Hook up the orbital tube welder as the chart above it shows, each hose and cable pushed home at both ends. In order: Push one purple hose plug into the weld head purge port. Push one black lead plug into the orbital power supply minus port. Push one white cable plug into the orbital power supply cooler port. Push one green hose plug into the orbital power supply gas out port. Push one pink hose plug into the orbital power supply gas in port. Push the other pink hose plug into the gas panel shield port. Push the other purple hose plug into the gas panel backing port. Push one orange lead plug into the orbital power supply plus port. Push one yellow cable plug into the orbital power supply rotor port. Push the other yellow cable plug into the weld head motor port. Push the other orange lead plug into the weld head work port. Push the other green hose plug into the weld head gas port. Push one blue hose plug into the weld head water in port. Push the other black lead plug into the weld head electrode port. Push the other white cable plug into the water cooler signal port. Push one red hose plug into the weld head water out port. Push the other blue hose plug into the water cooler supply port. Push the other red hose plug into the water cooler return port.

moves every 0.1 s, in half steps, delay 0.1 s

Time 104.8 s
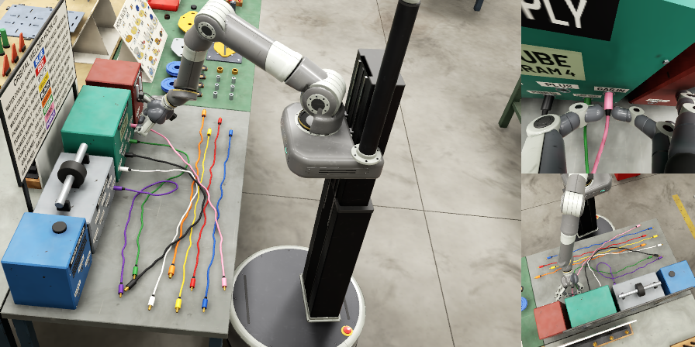C543 R416854686435575515506486599018t500478657i530619662m500519659r470614665e486714641

R548444464t500496500m500504501e520438468
R560462442
R562482424500492502500r500501499
R562494418500484504500
R560502414500476510500e500494486
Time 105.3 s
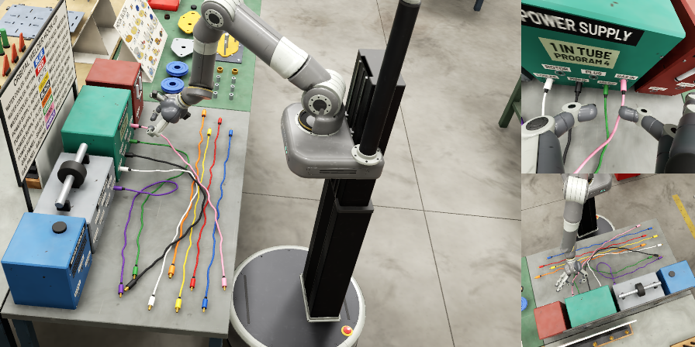C543 R431843672434574513503485599032t500471658i530624657m500527660r470625657e491699633

R558506412500470514500
R556510412500470514500
R554512414500470514500
R552512412498468514500e486536522
R550512410496468514500e484542524
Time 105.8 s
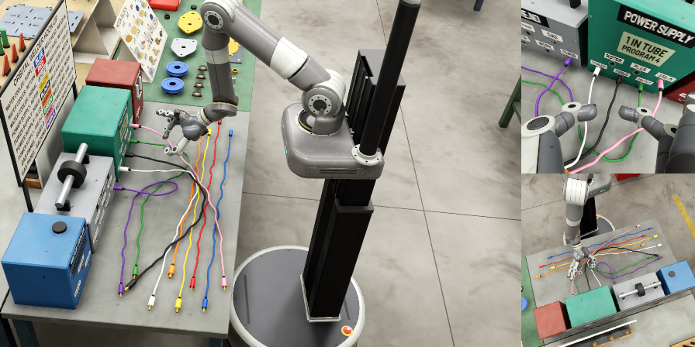C543 R446844648425565495479483596032t500471658i530624657m500527660r470625657e490701634

R552516410496470512500e482546522
R552516412496470510500e484548518
R550516410496470508500e484546512
R548516410496472508500e480546502
R548516412496472506500
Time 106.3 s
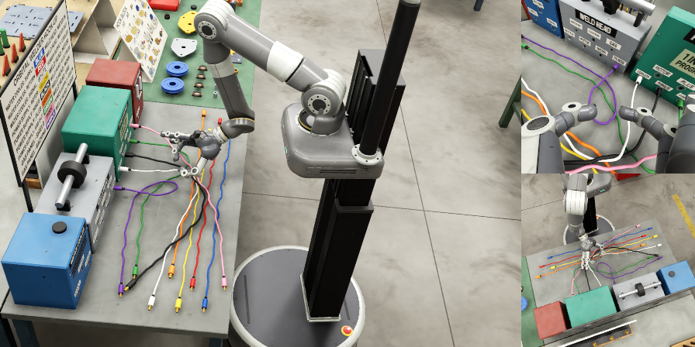C543 R460848623423558472455482587032t500471658i530624657m500527660r470625657e486712637

R548516410496472504500
R548516412498474502500e480540478
R546516412498474500500e478534462
R546516410498472498500e480530454
R546516412500472498500e482528448
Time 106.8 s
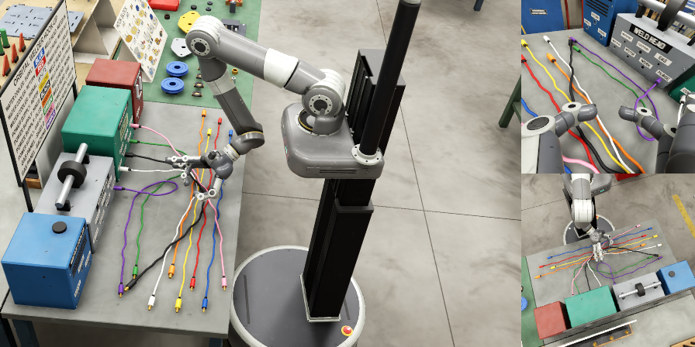C543 R474852597432555452434482573032t500471658i530624657m500527660r470625657e480723632

R546516412502474496500e484522438
R546518412504474496500e486518432
R546518412506474494500e492514422
R544518412506474494500e494502414
R544518412506472494500e500500406
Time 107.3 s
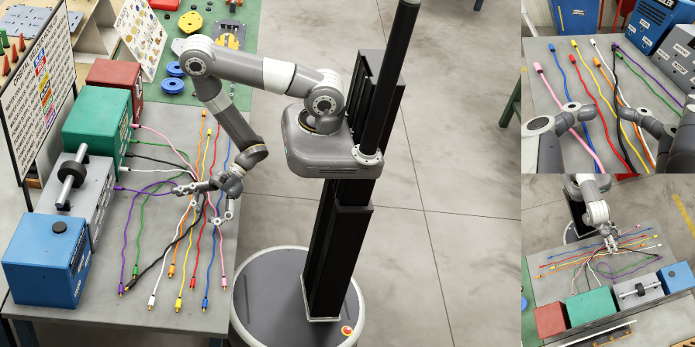C543 R487857572448559439418483554032t500471658i530624657m500527660r470625657e476729614

R544518410508472492500e508492400
R544518410510472492500e516484396
R544518412512472494500e524478392
R542520412514472494500e534472388
R542520414514470492500e542468392
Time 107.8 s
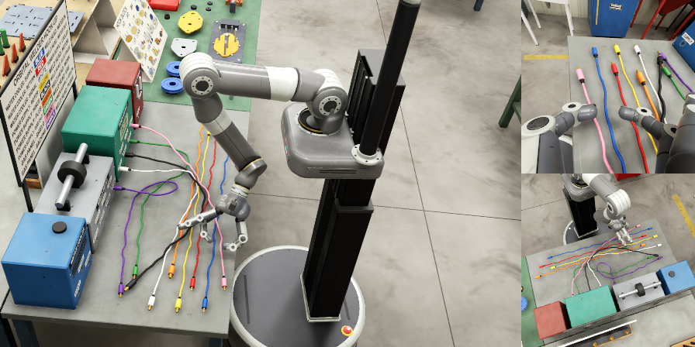C543 R500863547469568433405484528032t500471658i530624657m500527660r470625657e479727587

R536518428514472494500
R526514444512476496500
R518512464508482498500
R510510480502490500500
hold
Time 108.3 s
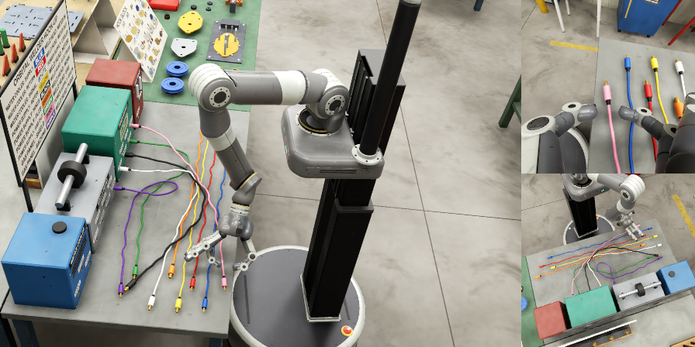C543 R508867531486575435401486505032t500471658i530624657m500527660r470625657e488722566

hold
hold
R500500500
R498500498t500504500m500496500
R496506488502498500500t500505500m500495500
R494514478m500495500
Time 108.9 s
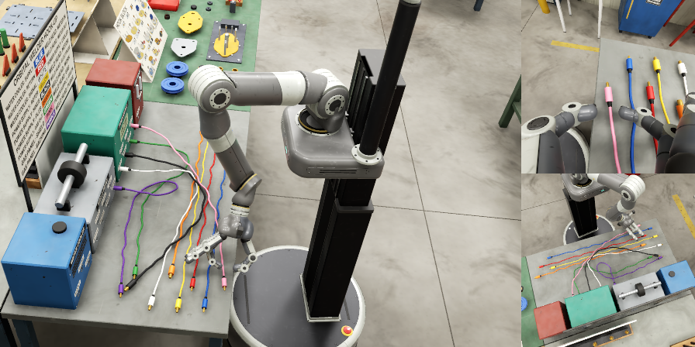C543 R508868531486575435401486505031t500472658i530624657m500526660r470625657e488722565

R492522474500496500500t500504500m500495500e506516480
R492528478500496500500m500495500e504522482
R496524486t500503500m500495500e500522490
R498516494t500503500m500495500e498516496
R498510500500500500500t500504500m500495500e498510498
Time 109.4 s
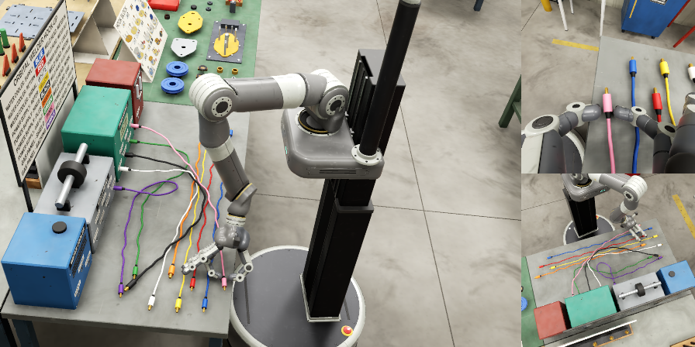C543 R506874525488575435401486502017t500477658i530624657m500518660r470625657e489727561

Rm500495500e498508500
Rt500503501m500501500
Rt500503501m500502500
Rt500501500m500495498r500499501
Rt500507496i500496503m500483491r500493506
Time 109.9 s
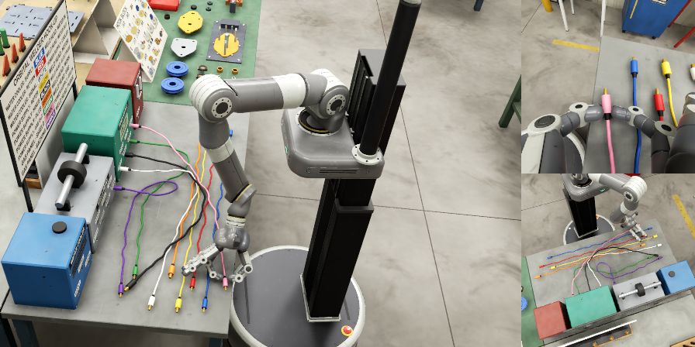C543 R507874525489575435401487502010t500481657i530624657m500515660r470625656e489727561

Rt500512493i500493506m500475485
Rt500515491i500493506m500473482r500493506
Rt500516491i500492506r500493506
Ri500492506r500493506
Rt500517490i500492506m500473482r500492506
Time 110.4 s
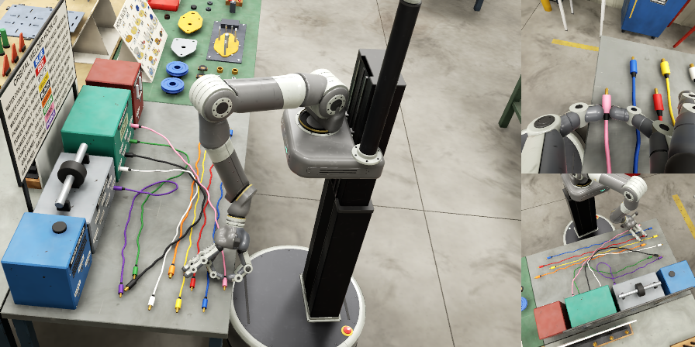C543 R506874525488575435401486502007t500481657i530617664m500512660r470623658e489727561

Ri500492505
Ri500492505r500492506
hold
Rt500518490i500493504m500472481r500492506
hold
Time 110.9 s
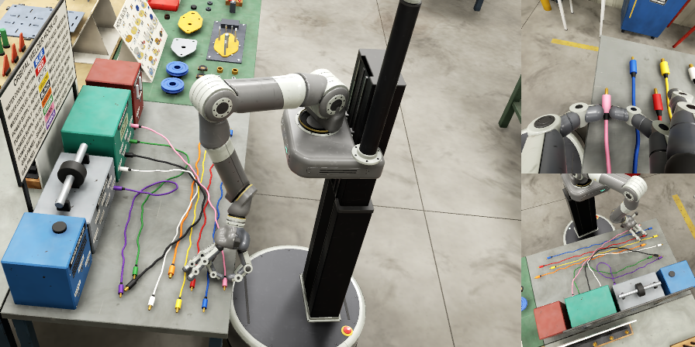C543 R506874525488575435401485502007t500481657i530605672m500512660r470621659e489727560

hold
Ri500514491r500505495
Ri500516490
Ri500516490r500505496
Ri500513490r500501499
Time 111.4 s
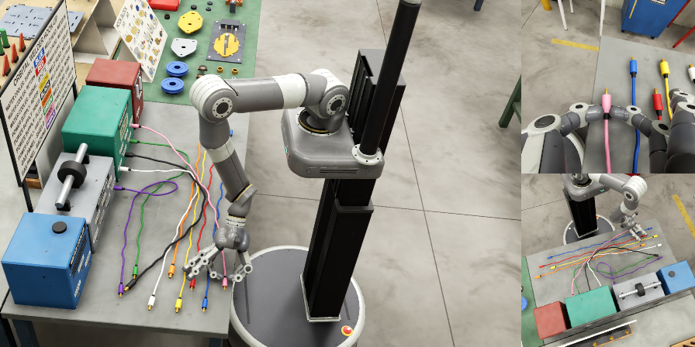C543 R506874525488575435401486502007t500481658i530611668m500512660r470623657e489727561

Ri500509492r500501500
hold
Ri500506495
hold
hold
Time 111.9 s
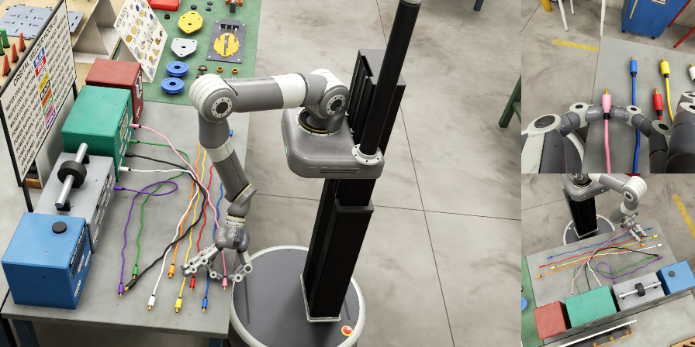C543 R506874525488575435401486502007t500481658i530622660m500512660r470627655e489727561

R498492502
R494476508500502500500
R488454524494508502500e494464528
R480440544488518504500e482468552
R472442560482524504500e464488584
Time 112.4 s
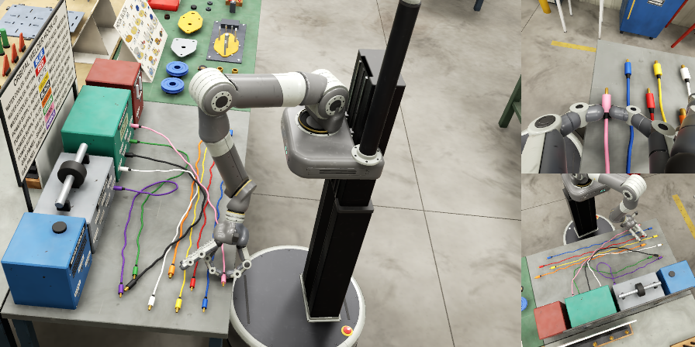C543 R505869527486574434401486505006t500481658i530627655m500511661r470626656e489722564

R470452572478528506500e454514600
R466462582476528510500
R466468588476528510500
R466472594478528510500e466548634
R466476598480526512500e476542630
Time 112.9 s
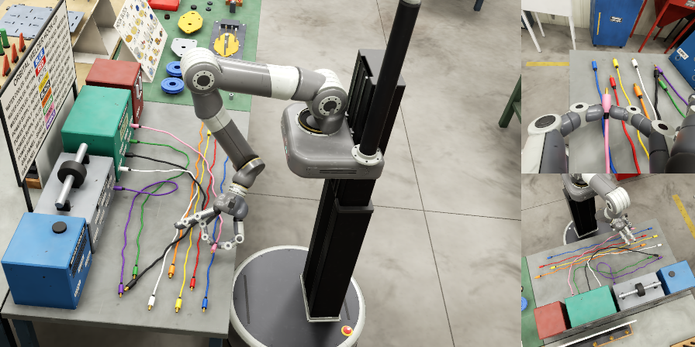C543 R496856547464560428407483532006t500481658i530627655m500511661r470626656e478725592

R464480598482526510500e490540626
R464484600484526510500e498530622
R466486600488524510500e508524612
R466488600490524508500e514512602
R466490600492524506500e522508596
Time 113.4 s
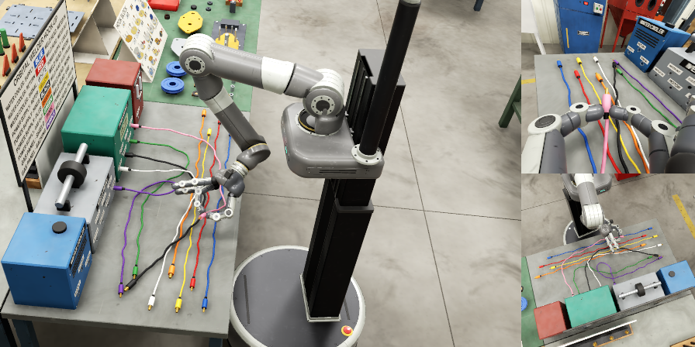C543 R485850574442545432419481556006t500481658i530627655m500511661r470626656e476733624

R466492600494524506500e524502586
R466494600496522506500e524496574
R466494598498522504500e526490564
R466496598500524502500e526484556
R468498598500522500500e526484548
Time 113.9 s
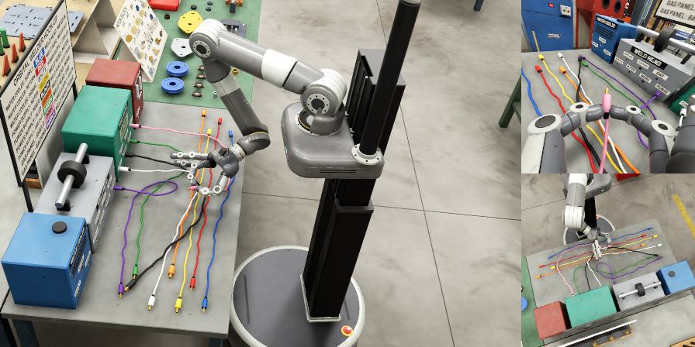C543 R475847603427539444434481573006t500481659i530627655m500511661r470626656e482732646

R466498600502522500500e526480542
R466500600502522498500e522478532
R466500600504522496500e520474524
R466502596504522494500e516472516
R466504598504524492500e512474508
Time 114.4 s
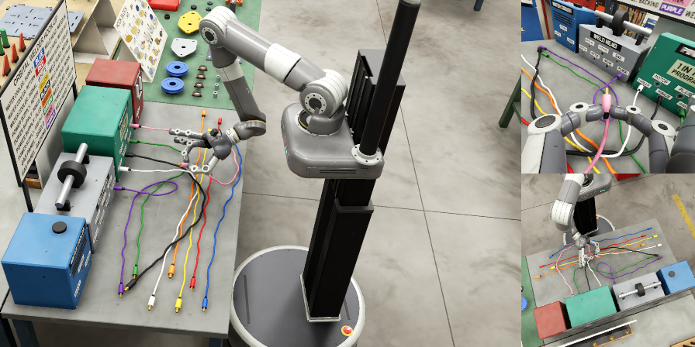C543 R466847631417541461451480585006t500481659i530627655m500511661r470626656e489726656

R466504598504524490500e508472500
R466506598504522488500e504472492
R466506598506522486500e502474486
R464508596506522484500e498476480
R464508596504524482500e496480478
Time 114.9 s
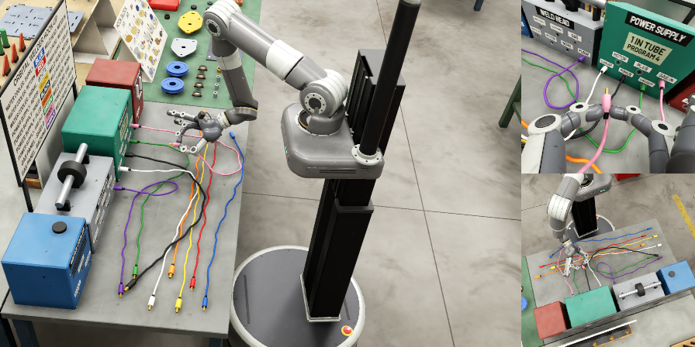C543 R456849659416550480467482593006t500481659i530627655m500511661r470626656e491719656

R464510596504524482500e492484474
R462512596504524480500e488490470
R460516596502524478500e486494470
R460518594502526476500e486502474
R458520592502526476500e484510474
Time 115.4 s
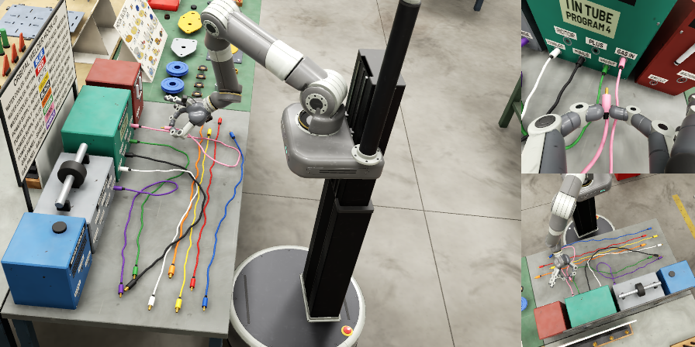C543 R445853686424565499485484598006t500481659i530627655m500511661r470626656e489716651

R456522592500526478500e482522480
R452530588500522482500
R446534580502516490500
R446538562502508494500
R448538542
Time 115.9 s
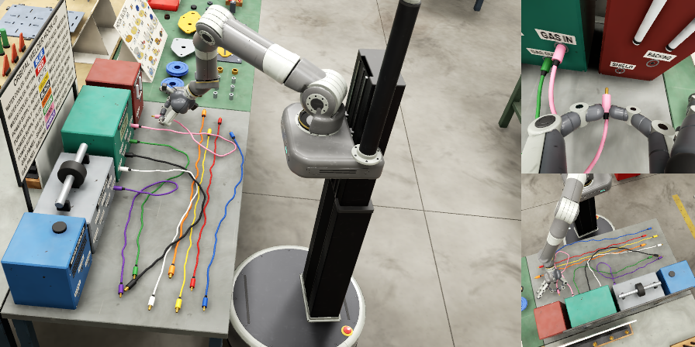C543 R433861712437576513503486599006t500481659i530627655m500511661r470626656e486724650

R458528520
R472518506
R486508500
Re494508492
hold
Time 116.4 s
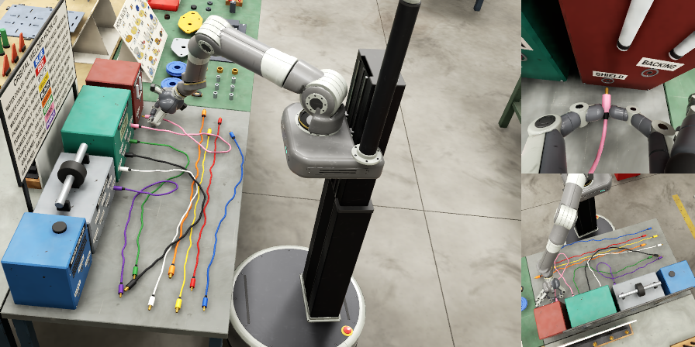C543 R423867718438577513504486599006t500481659i530627655m500511661r470626656e486734653

hold
hold
hold
hold
R492498498500502500500
R486498498500504498500
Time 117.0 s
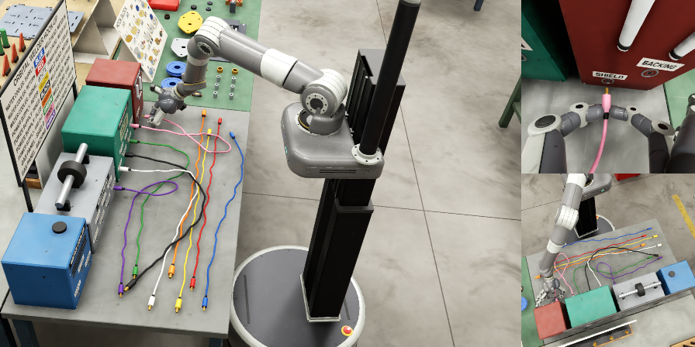C543 R423867718438577514504486599006t500481659i530627655m500511661r470626656e485734652

R484498500500504498500
R488500500500504498500
R490500500
R488500500
R490500502
